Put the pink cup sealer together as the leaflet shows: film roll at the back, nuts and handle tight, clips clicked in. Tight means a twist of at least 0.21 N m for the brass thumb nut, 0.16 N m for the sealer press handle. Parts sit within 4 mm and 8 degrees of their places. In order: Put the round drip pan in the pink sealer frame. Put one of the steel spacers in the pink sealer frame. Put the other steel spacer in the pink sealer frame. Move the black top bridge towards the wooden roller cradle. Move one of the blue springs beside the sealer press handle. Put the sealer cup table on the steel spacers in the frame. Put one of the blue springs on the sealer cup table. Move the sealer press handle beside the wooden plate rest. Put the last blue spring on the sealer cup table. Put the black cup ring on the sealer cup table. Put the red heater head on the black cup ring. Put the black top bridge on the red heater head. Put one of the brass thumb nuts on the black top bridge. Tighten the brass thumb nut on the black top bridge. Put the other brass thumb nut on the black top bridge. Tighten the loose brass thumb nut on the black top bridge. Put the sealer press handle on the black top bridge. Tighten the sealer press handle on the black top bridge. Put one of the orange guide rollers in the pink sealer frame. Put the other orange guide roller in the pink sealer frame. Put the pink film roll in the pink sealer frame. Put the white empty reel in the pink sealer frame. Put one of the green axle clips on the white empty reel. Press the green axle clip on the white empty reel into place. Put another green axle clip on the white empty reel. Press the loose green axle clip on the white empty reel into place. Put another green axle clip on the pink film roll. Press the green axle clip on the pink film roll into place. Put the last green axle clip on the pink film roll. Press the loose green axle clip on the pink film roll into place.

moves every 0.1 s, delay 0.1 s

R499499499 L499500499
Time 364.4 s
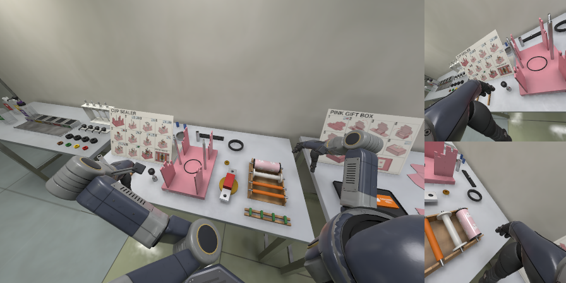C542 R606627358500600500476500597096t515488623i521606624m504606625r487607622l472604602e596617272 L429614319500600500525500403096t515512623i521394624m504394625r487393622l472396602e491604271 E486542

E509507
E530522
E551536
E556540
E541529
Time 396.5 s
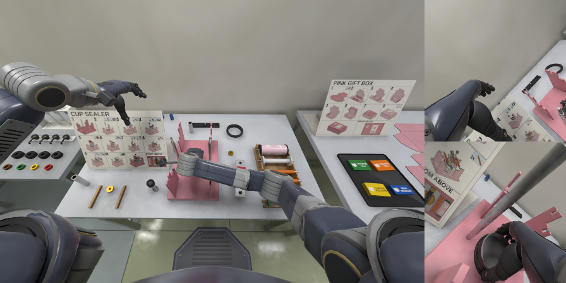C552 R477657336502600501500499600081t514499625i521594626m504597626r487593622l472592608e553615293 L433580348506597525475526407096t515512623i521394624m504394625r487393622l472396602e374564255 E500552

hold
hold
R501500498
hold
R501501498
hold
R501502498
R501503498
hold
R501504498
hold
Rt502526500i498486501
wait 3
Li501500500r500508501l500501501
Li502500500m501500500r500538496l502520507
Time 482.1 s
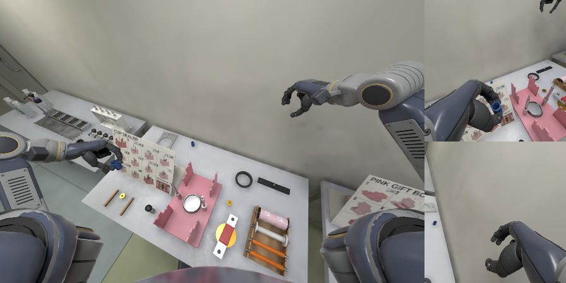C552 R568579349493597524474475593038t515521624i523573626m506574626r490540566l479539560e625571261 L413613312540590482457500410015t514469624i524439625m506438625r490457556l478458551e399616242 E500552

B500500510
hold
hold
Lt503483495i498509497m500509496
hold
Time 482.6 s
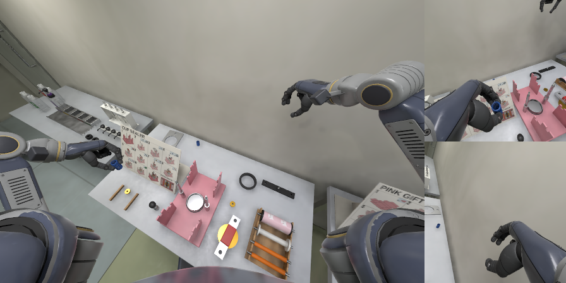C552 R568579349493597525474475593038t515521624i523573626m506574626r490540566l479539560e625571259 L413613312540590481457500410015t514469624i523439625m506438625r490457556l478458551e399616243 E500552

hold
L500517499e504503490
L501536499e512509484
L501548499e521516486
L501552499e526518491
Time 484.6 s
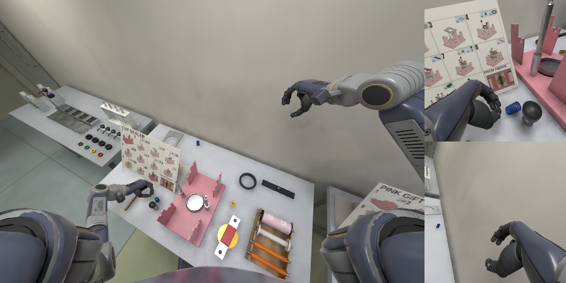C552 R568579349493597525474474593038t515521624i523573626m506574626r490540566l479539560e625572259 L414700312540590481456500410000t516456620i522446623m506446621r490457556l478458551e420629241 E500552

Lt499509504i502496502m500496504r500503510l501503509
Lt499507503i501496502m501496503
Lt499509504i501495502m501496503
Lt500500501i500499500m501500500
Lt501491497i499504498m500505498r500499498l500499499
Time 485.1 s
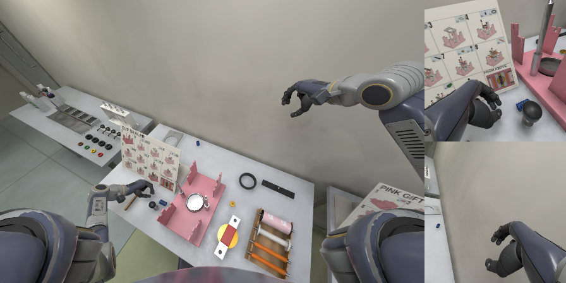C552 R568579349493597525474474593038t515521624i523573626m506574626r490540566l479539560e625571259 L414700312539590481456500410007t515463624i524441625m506442625r490460566l479461559e420629241 E500552

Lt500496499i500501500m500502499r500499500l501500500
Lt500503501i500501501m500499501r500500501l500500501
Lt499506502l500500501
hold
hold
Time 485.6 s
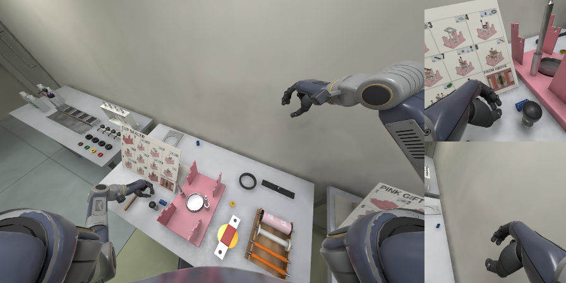C552 R568579349493597525474474593038t515521624i523573626m506574626r490540566l479539560e625572259 L414700312539590481456500410004t515462624i523443625m507443625r490460566l479461560e420629241 E500552

R500501499t500496500i500504500m500503500 L495484503t500506500i500495500m500495500
R500502499 L492468506501499501500t500514500i500487500m500487500
L496457509503498502500t500521500i500479500m500479500
L503452512504498503500
Rt500499500 L507449513504498504500
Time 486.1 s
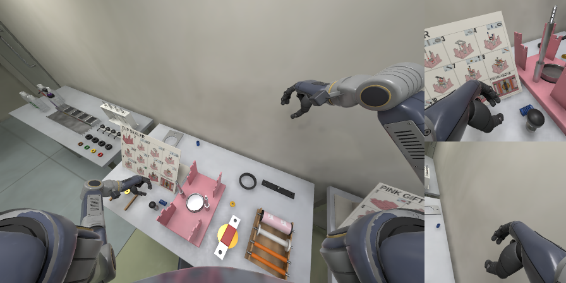C552 R568580349493597525474475593045t515517624i523577626m506577626r490540566l479539560e625572259 L413685316538591485458502409037t515479625i523427626m507427625r490460566l479461560e423629239 E500552

L510450513504497504500e504501496
L511451513505497503500
L510450513505497503500
L510450513505497504500
L510451513505497504500
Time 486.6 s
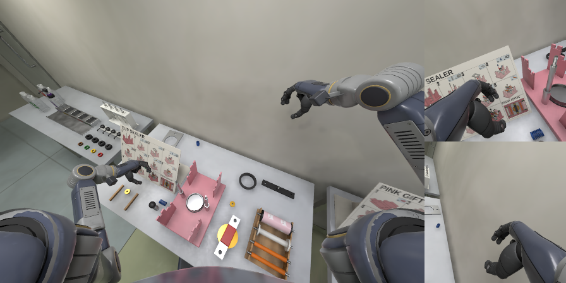C552 R568580349493597525474474593046t515516624i523577626m506577626r490540566l479539560e625572259 L417658324530595495463507407048t515485624i523421625m507421625r490460566l479461560e423630238 E500552

L510451513505497503500e483494506
L510450513505497503500e478492508
L510450513506497504500e477490511
L510451514506497504500
L510451513505497504500
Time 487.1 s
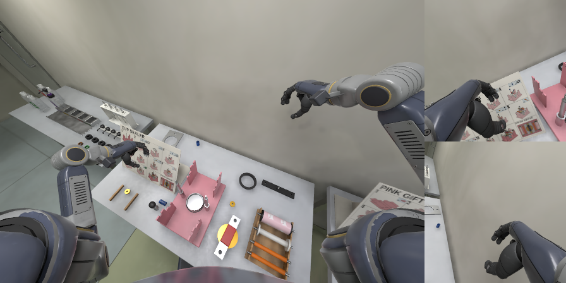C552 R568580349493597525474474593046t515516624i523577626m506577626r490540566l479539560e625572259 L423631333523597506468513406049t515485624i523421625m507421625r490460566l479461560e412625244 E500552

L510451513505497504500
L510450513505497503500
L510450513505497503500e472474527
L510451513506497504500e473470529
L510451513506497504500
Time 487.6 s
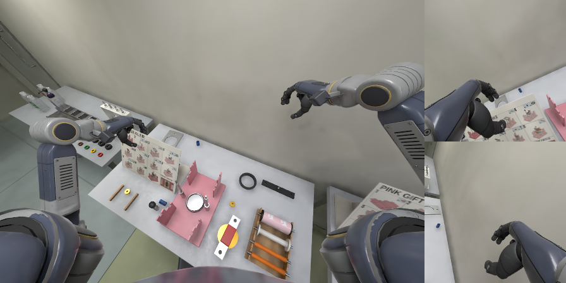C552 R568580349493597525474474593046t515516624i523577626m506577626r490540566l479539560e625572259 L428604341514598516472519406049t515485624i523421625m507421625r490460566l479461560e397612258 E500552

L510453512505497504500
L509457511504497503500
L507467509504498502500
L504477505503498502500
L502488502
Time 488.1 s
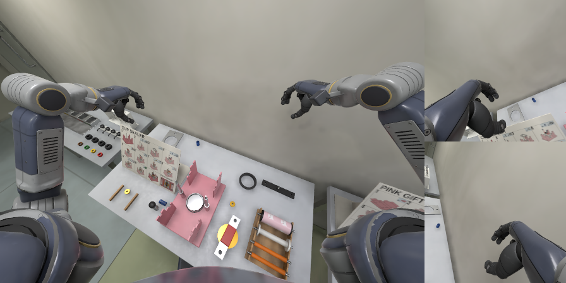C552 R568580349493597525474474593046t515516624i523577626m506577626r490540566l479539560e625572259 L432581347507597524475525407049t515485624i523421625m507421625r490460566l479461560e390597272 E500552

hold
hold
L499500498
hold
hold
B501502500
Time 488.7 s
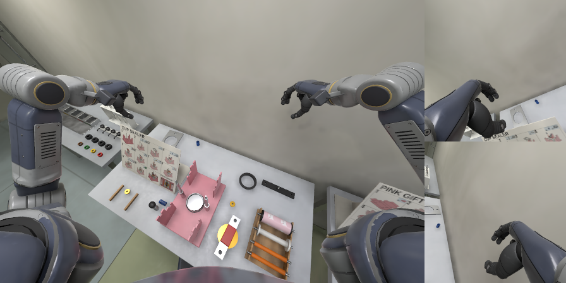C552 R568580348493597525474474593046t515516624i523577626m506577626r490540566l479539560e625572259 L433580348507597525476526406049t515485624i523421625m507421625r490460566l479461560e390596273 E500552

B504509500
B509519500
B514529500
B518538500
B521546500
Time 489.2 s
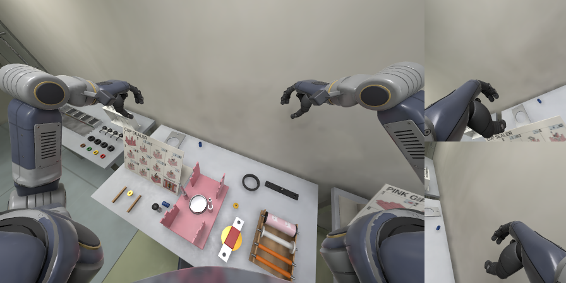C552 R567580349493597525474474593046t515516624i523577626m506577626r490540566l479539560e621572262 L432579348506597525475526407049t515485624i523421625m507421625r490460566l479461560e386596275 E500552

B524552500
B527555500
B528558500
B528559500
B528559500
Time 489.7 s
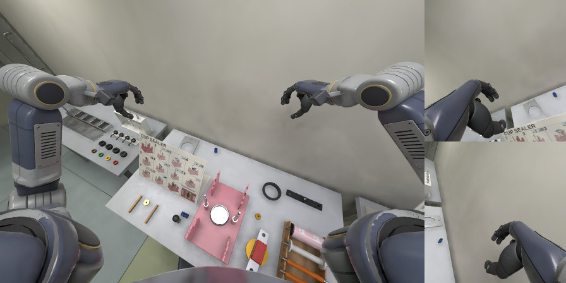C552 R568580349493597525474474593046t515516624i523577626m506577626r490540566l479539560e622572261 L433580348506597525476526406049t515485624i523421625m507421625r490460566l479461560e387596275 E500552

B527557500
B525553500
B522547500
B519539500
B515531500
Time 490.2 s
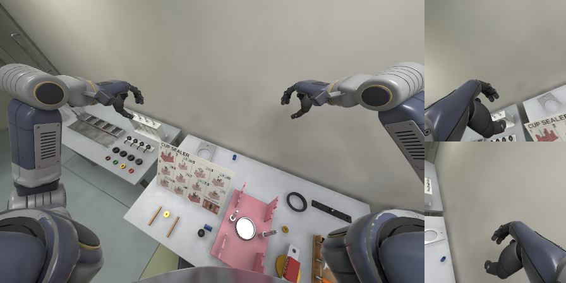C552 R568579348493597524474475593046t515516624i523577626m506577626r490540566l479539560e625572259 L433580348507597525476526406049t515485624i523421625m507421625r490460566l479461560e390596273 E500552

B510522500
B505512499
hold
hold
hold
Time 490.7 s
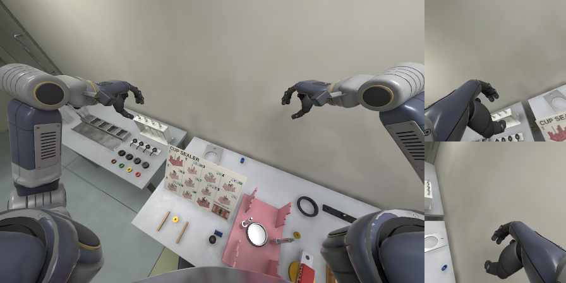C552 R568579348493597525474475593046t515516624i523577626m506577626r490540566l479539560e626572258 L433580348507597525476526406049t515485624i523421625m507421625r490460566l479461560e391596273 E500552

hold
hold
hold
hold
hold
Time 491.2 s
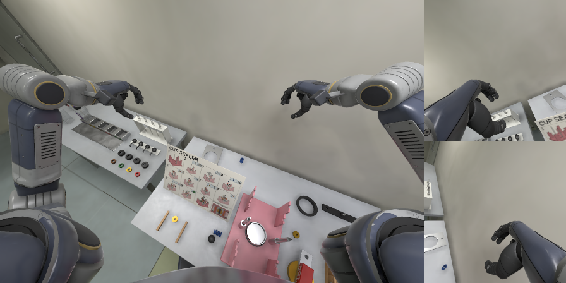C552 R568580349493597524474475593046t515516624i523577626m506577626r490540566l479539560e625572259 L433580348507597525476526406049t515485624i523421625m507421625r490460566l479461560e390596273 E500552

hold
hold
R500501499 L500501499
R499505499e500505501 L499505499e500505501
R499510499e500511501 L499510499e500510501
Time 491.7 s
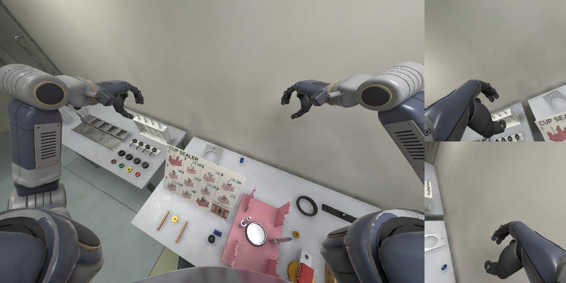C552 R568580349493597525474474593046t515516624i523577626m506577626r490540566l479539560e625573259 L433580348506597525476526406049t515485624i523421625m507421625r490460566l479461560e390597273 E500552

R500515499e500516502 L500515499e500516501
R500520499e500521501 L500520499e501521500
R500525499e499525500 L500525499e502525498
R500523499e499522500 L500523499e501523499
R500521498e500521500 L500521498e500521500
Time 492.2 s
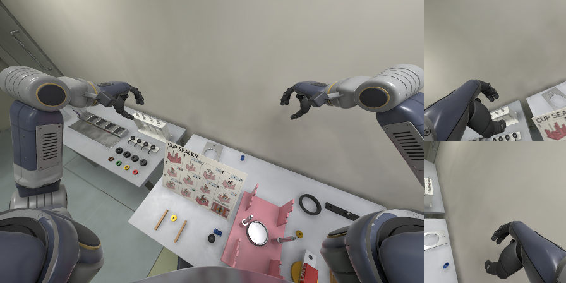C552 R568581349493597525474474593046t515516624i523577626m506577626r490540566l479539560e625574259 L432581348507597525476526406049t515485624i523421625m507421625r490460566l479461560e391599272 E500552

R500520498e500521501 L500520498e500521501
R499522498e500522501 L500522499e501522500
R499520499e500520501 L500520499e500520501
R500519499e500520502 L500519499e500520501
R500519499e500521501 L500520499e500520501
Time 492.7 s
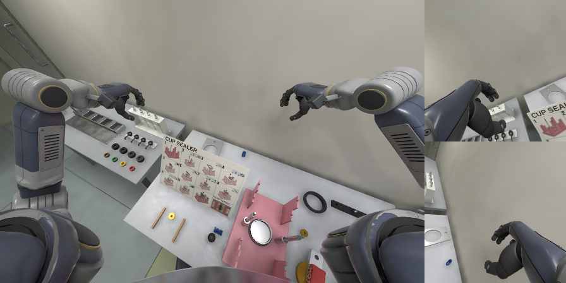C552 R567581349493597525474474593046t515516624i523577626m506577626r490540566l479539560e625574259 L433581348506597525476526406049t515485624i523421625m507421625r490460566l479461560e391599272 E500552

R500520499e500521501 L500520499e500521501
R500521499e500522501 L500521499e500521500
R500520499e500521501 L500520499e500520501
R500521498e500521501 L499520498e500521500
R500520499e500521501 L500520498e500521501
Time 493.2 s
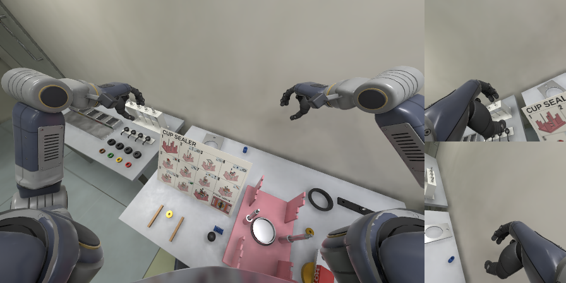C552 R568581349493597525474474593046t515516624i523577626m506577626r490540566l479539560e625574259 L433581348507597525476526406049t515485624i523421625m507421625r490460566l479461560e390599272 E500552

R500520499e500521501 L500521499e501521501
R499518499e500519502 L500518499e500519502
R499514499e500516503 L500513499e498515504
R500507499 L500507499e498509503
hold
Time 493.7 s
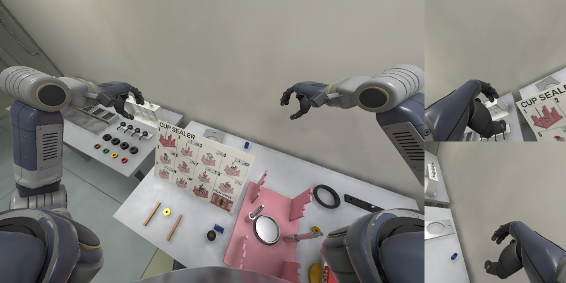C552 R567580349493597525474474593046t515516624i523577626m506577626r490540566l479539560e625572259 L433579348507597525476526407049t515485624i523421625m507421625r490460566l479461560e390596273 E500552

R500500498
hold
hold
hold
R489510504499500500500
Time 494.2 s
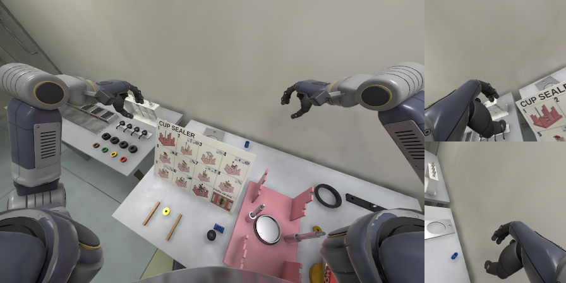C552 R568580349493597525474474593046t515516624i523577626m506577626r490540566l479539560e625572259 L433579348506597525476526406049t515485624i523421625m507421625r490460566l479461560e390596273 E500552

R477521510498501499500
R469529513497501499500
R465532515497501499500
R464533515497502499500e485504534
R465532514497502499500
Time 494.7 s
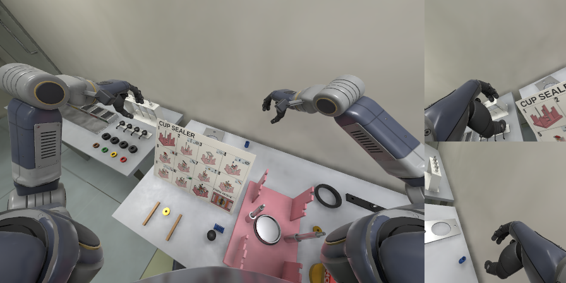C552 R551595356495598519476480595046t515516624i523577626m506577626r490540566l479539560e620574274 L433580348506597525476526406049t515485624i523421625m507421625r490460566l479461560e390596273 E500552

R465532514497501499500 L500500498
R464533515496501499500
R464533515496501499500e475509532
R465533515497501499500e473510529
R465533515497502500500e471511527
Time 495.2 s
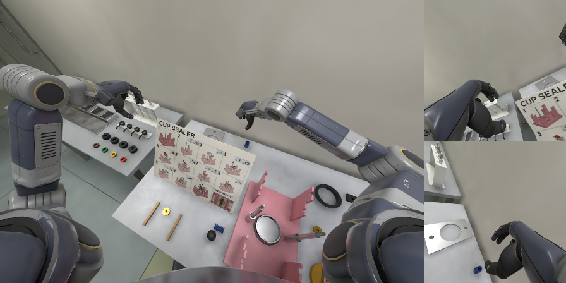C552 R532614364497599512477488597046t515516624i523577626m506577626r490540566l479539560e606579292 L433580348506597525476526406049t515485624i523421625m507421625r490460566l479461560e390596273 E500552

R465532514497502500500
R465532514497501499500
R465532515497501499500
R465533515497501499500e463509520
R466532515498501500500e462507518
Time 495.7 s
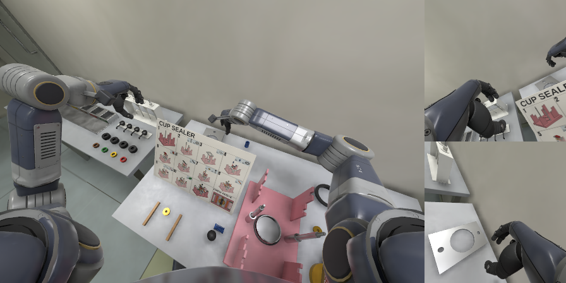C552 R512632372499600505480495598046t515516624i523577626m506577626r490540566l479539560e587585305 L433579348506597525476526406049t515485624i523421625m507421625r490460566l479461560e390596273 E500552

R468531514498501500500e462507515
R471528513498502500500
R477521510498501500500
R485513506
R493506503500500500500
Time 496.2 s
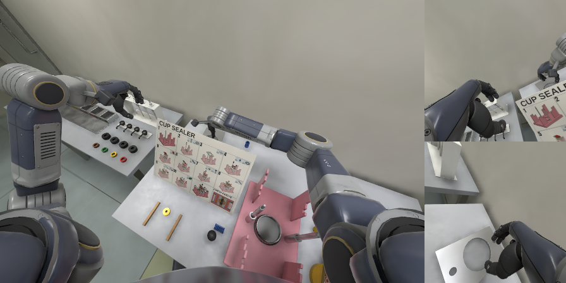C552 R498646378500600500481500598046t515516624i523577626m506577626r490540566l479539560e571588310 L433580348507597525476526406049t515485624i523421625m507421625r490460566l479461560e391596273 E500552

hold
hold
hold
hold
hold
Re500492503
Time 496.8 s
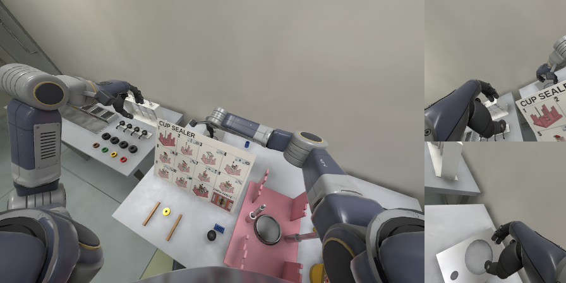C552 R498646379500600500482500598046t515516624i523577626m506577626r490540566l479539560e570588310 L433580348507597525476526406049t515485624i523421625m507421625r490460566l479461560e390596273 E500552

R500499499e500480508
Re499473510
Re499470509
Re497470508
R501499499e495470507
